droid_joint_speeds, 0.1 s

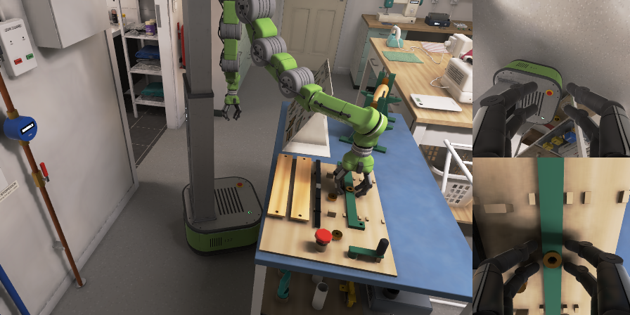R joints 67 34 21 39 142 114 101, 301 -710 884, -1 0 -100, 91 -42 -1, 37, tips 19 -26 146, 18 27 146, -18 26 146, -18 -26 146. L joints 74 -7 2 66 155 87 -88, 135 387 604, -6 -20 -98, 98 19 -10, 40, tips 18 28 147, 18 -27 147, -18 -27 147, -18 27 147. Torso joints 780. Base. Camera -276 -1438 1574, 20 80 -56, 97 -22 3

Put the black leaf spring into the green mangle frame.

[0.00, 0.00, 0.00, 0.00, 0.00, 0.00, 0.00, 0.70, 0.000, 0.000, 0.000, 0.000, -0.014, -0.001, 0.000, 0.000, 0.000, 0.000, 0.000, 0.000, 0.00, 0.00, 0.00, 0.00, 0.00, 0.00, 0.00, 0.68, 0.000, 0.000, 0.000, 0.000, 0.000, 0.000, 0.000, 0.000, 0.000, 0.000, 0.000, 0.000, 0.000, 0.000, 0.000, 0.00]
